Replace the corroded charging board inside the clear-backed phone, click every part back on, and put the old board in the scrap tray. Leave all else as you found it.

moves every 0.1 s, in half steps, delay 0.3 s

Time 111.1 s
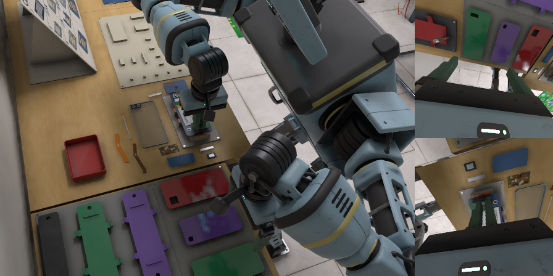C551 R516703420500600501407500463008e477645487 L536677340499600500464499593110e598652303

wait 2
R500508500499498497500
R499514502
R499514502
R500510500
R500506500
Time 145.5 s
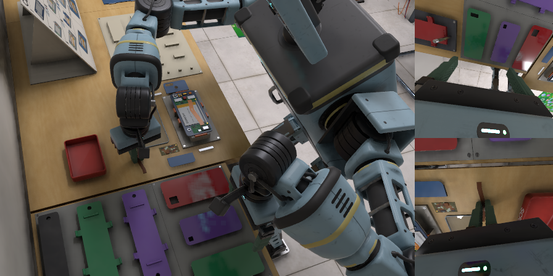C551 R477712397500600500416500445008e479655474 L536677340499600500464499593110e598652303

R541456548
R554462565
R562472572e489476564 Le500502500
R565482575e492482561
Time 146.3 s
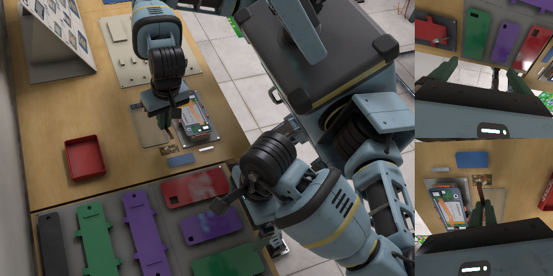C551 R498699422499600500416499445008e476646494 L536677340499600500464499593110e598652303

R531516534
R514514515
R506510506
R501506503
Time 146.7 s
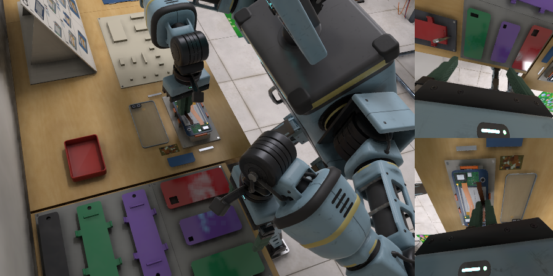C551 R506701431500600500416500445008e475646502 L536677340499600500464499593110e598652303

hold
hold
hold
hold
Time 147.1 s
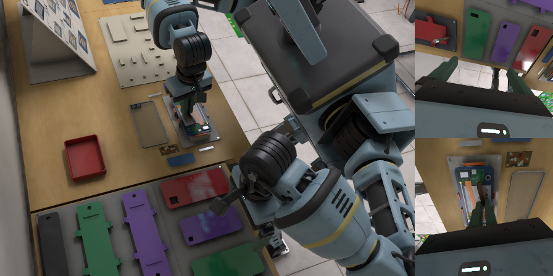C551 R506703432500600500416500445008e475647503 L536677340499600500464499593110e598652303

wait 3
R501506498499498502500
R501512496499496502500
R501512496
R501508498
R500506500
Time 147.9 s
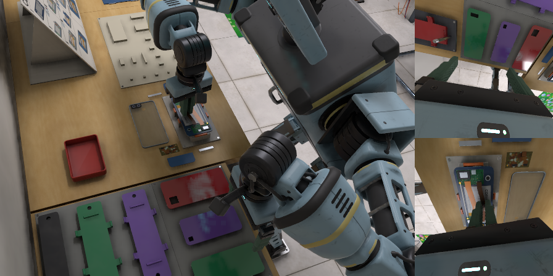C551 R507704432499600500417500444008e475648502 L536677340499600500464499593110e598652303

hold
hold
R500500500500500500505
hold
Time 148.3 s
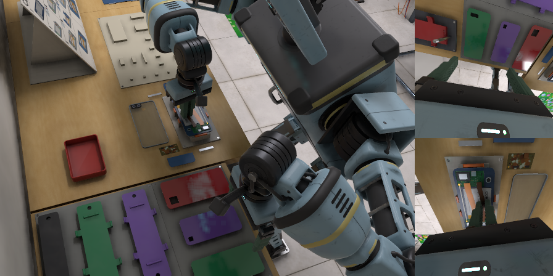C551 R507705432499600500417499444008e475649502 L536677340499600500464499593110e598652303

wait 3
R500498500
R498494499
R491494495
R484498492
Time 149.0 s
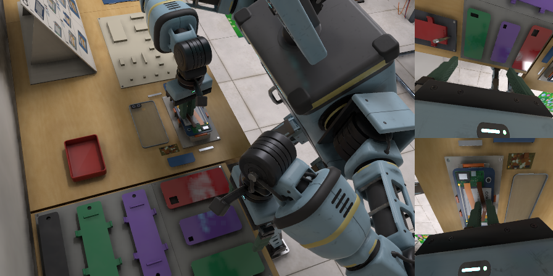C551 R507705432499600500417500444013e475649502 L536677340499600500464499593110e598652303

R489504494
R496506499
R500504500
R500504500
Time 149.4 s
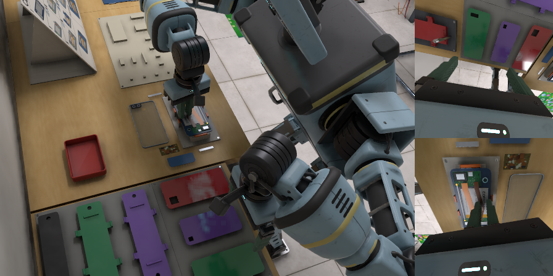C551 R504705431500600500417500444013e475649502 L536677340499600500464499593110e598652303

hold
hold
hold
R500498500
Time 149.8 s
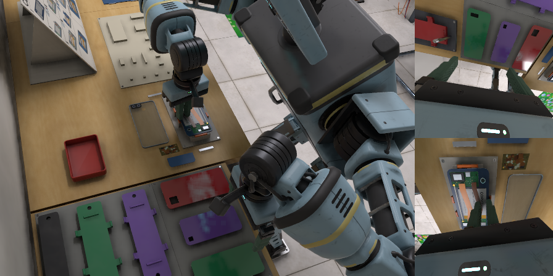C551 R504705431499600500417500444013e475649502 L536677340499600500464499593110e598652303

R501494498
R504484495494502498500
R508474490489506494500
R520472473480510489500
R534474455473514487533e500502500
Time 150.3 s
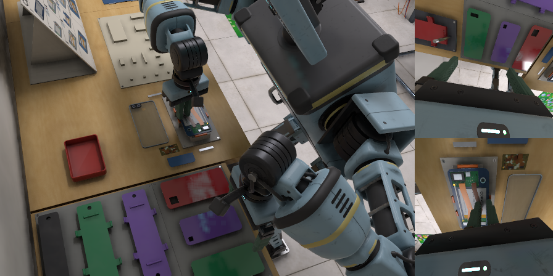C551 R505704430500600498417499444013e475649502 L536677340499600500464499593110e598652303

R552486435470514483500e498508480
R560500421470514483500
R554518428470516483500
R540530444471516486500
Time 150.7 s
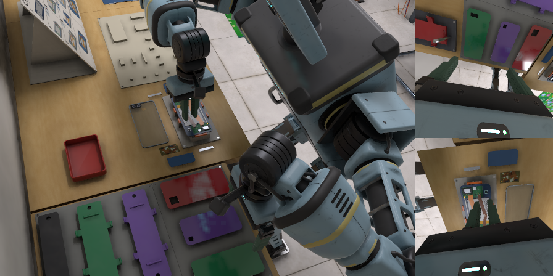C551 R512699421509598480412498453031e475649502 L536677340499600500464499593110e598652303

R524532468482508492500
R510524489492502497500
R503514497
R500508500
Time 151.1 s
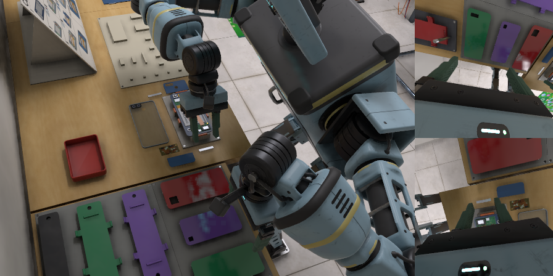C551 R521703409516591462408500462046e474657497 L536677340499600500464499593110e598652303

R500504500
hold
hold
hold
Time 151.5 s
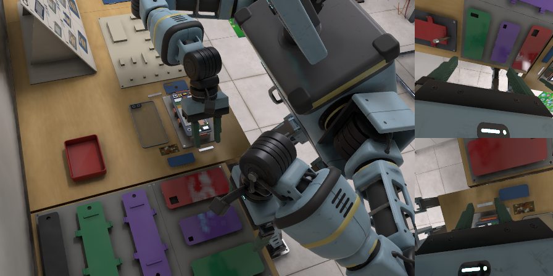C551 R522705408516591461408499462046e474659497 L536677340499600500464499593110e598652303

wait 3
R501514498
R501524496501502498500
R501524498
R500518500
R500512500
R500506500
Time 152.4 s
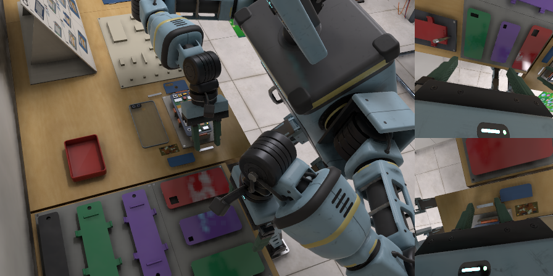C551 R522709408516591461407500463046e474661496 L536677340499600500464499593110e598652303

hold
R500502500500500500489
hold
hold
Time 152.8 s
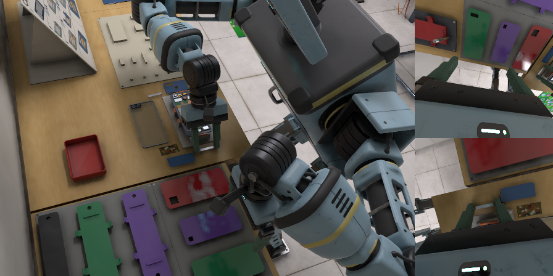C551 R522711408516591461407500463046e474662496 L536677340499600500464499593110e598652303

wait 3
R500490500
R499480502
R497468508e499476508
R494458517e501468517
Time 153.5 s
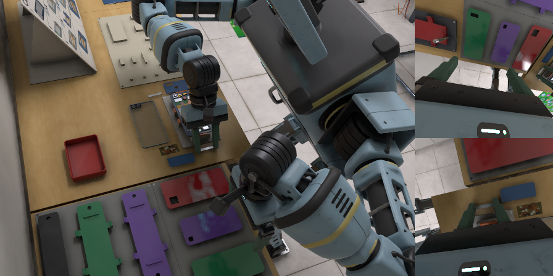C551 R522711408516591461407500463040e474662496 L536677340499600500464499593110e598652303

R486454535
R478460552
R477478556
R481498549
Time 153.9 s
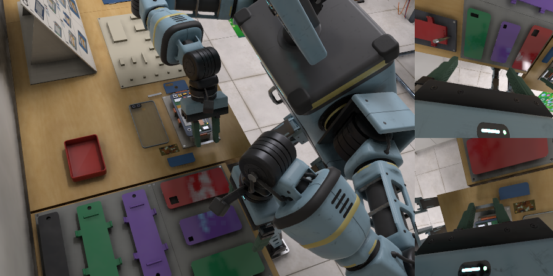C551 R520702412516591461407500463040e474656501 L536677340499600500464499593110e598652303

R488510530502498501500
R494514513
R496512505
R499506502
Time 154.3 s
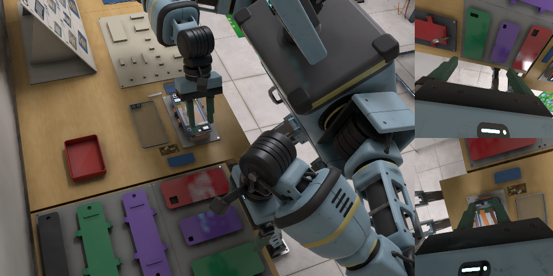C551 R516700422516591461407500462040e475657513 L536677340499600500464499593110e598652303

hold
hold
hold
hold
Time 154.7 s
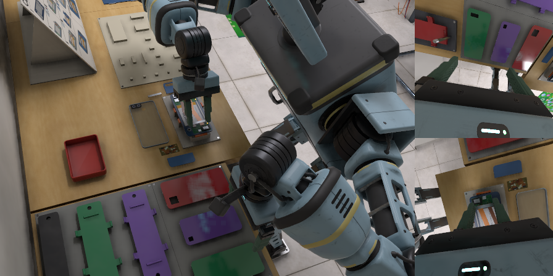C551 R516702423516591461408500462040e475658514 L536677340499600500464499593110e598652303

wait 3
R500508500
R501514498
R501512498499502497500
R500508500
R499506502500500500500
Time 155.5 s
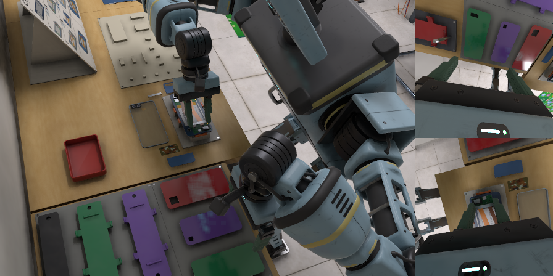C551 R516703422516591461407500462040e475659513 L536677340499600500464499593110e597652303

R500506500
hold
hold
hold
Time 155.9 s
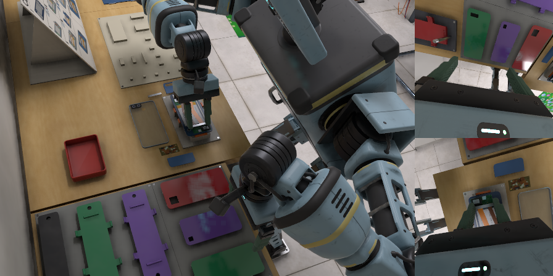C551 R516704422516590461407500462040e475660514 L536677340499600500464499593110e597652303

hold
R498500499500500500514
R498500499500500500506
hold
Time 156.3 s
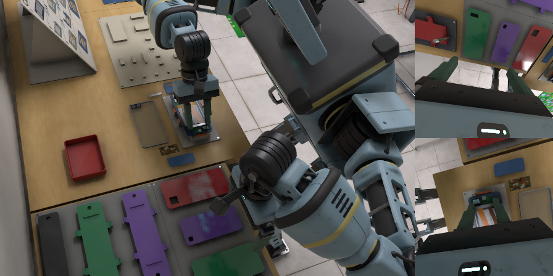C551 R516705422517591461407501462040e475660514 L536677340499600500464499593110e597652303

hold
hold
R500500500
R500498500
